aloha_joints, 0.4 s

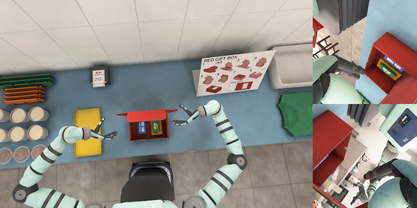R joints 74 69 -61 73 -41 97 -27, 564 -195 976, 42 88 -21, -90 43 0, 81, tips 12 -11 103, 18 85 105, 3 90 105. L joints 94 91 -75 112 -48 60 6, 507 181 1019, 66 -63 -42, 75 50 44, 81, tips 12 11 103, 18 -88 105, 3 -90 105. Torso joints 167. Base. Camera 405 -71 1990, 21 0 -98, -4 -100 0
[1.647, 1.595, -1.315, 1.948, -0.840, 1.050, 0.099, 1.00, 0.012, 0.011, 0.103, 0.018, -0.088, 0.105, 0.003, -0.090, 0.105, 1.284, 1.204, -1.070, 1.281, -0.715, 1.701, -0.473, 1.00, 0.012, -0.011, 0.103, 0.018, 0.085, 0.105, 0.003, 0.090, 0.105, 0.167, 0.000, 0.000, 0.000]

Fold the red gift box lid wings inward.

[1.416, 1.219, -1.281, 1.421, -0.493, 1.417, -0.428, 1.00, 0.013, 0.010, 0.102, 0.018, -0.090, 0.104, 0.003, -0.090, 0.105, 1.299, 1.170, -1.074, 1.254, -0.722, 1.693, -0.464, 1.00, 0.013, -0.011, 0.103, 0.018, 0.089, 0.104, 0.003, 0.090, 0.105, 0.167, 0.000, 0.000, 0.000]
